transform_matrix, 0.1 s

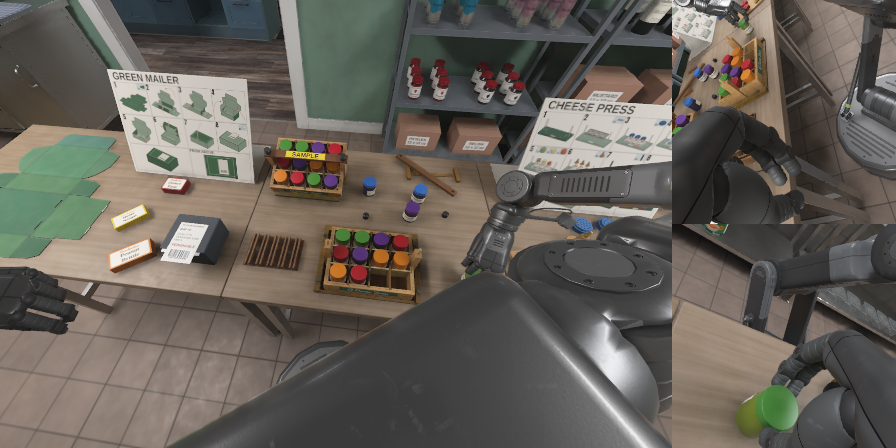R 113 -454 874, -2 3 -100, -61 79 3, 34, tips 15 22 124, 24 72 125, 6 71 125, -10 40 63, -21 39 56. L 333 319 1048, 0 0 -100, 33 94 0, 10, tips 15 -34 125, 24 -60 125, 6 -59 125, -10 -40 66, -21 -39 59. Base. Head -27 56. Camera 53 -33 1458, 50 -25 -83, -45 -89 0
right matrix: -0.793 -0.609 -0.015 0.113 -0.610 0.792 0.026 -0.454 -0.003 0.030 -1.000 0.874; gripper: 0.034; thumb: 0.015 0.022 0.124; index: 0.024 0.072 0.125; middle: 0.006 0.071 0.125; ring: -0.010 0.040 0.063; little: -0.021 0.039 0.056
left matrix: -0.943 0.334 0.002 0.333 0.334 0.943 -0.001 0.319 -0.003 -0.001 -1.000 1.048; gripper: 0.010; thumb: 0.015 -0.034 0.125; index: 0.024 -0.060 0.125; middle: 0.006 -0.059 0.125; ring: -0.010 -0.040 0.066; little: -0.021 -0.039 0.059
base: 0.000 0.000 0.000
head: -0.472 0.977

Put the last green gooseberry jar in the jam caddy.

right matrix: -0.782 -0.623 -0.019 0.112 -0.623 0.782 0.018 -0.455 0.004 0.026 -1.000 0.893; gripper: 0.019; thumb: 0.016 0.038 0.121; index: 0.023 0.063 0.123; middle: 0.006 0.062 0.123; ring: -0.010 0.040 0.061; little: -0.020 0.040 0.055
left matrix: -0.943 0.334 0.001 0.333 0.334 0.943 -0.003 0.319 -0.002 -0.002 -1.000 1.048; thumb: 0.015 -0.035 0.125
